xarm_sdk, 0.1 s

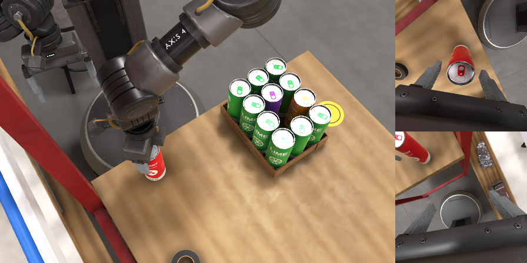R 271 -129 983, 32 0 -95, 0 -100 0, 110. L 454 -2 926, 0 0 -100, -87 49 0, 77. Camera 834 7 1754, -42 12 -90, 33 94 -3
right.set_servo_cartesian([270.9, -129.2, 983.1, 180.0, -18.8, -0.2])
right.set_gripper_position(850)
left.set_servo_cartesian([454.1, -2.2, 926.2, -179.9, 0.2, -119.6])
left.set_gripper_position(598)

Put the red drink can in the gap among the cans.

right.set_servo_cartesian([270.7, -129.8, 983.1, 180.0, -18.8, -0.2])
left.set_servo_cartesian([453.9, -3.8, 925.5, -179.9, 0.2, -119.6])
left.set_gripper_position(551)
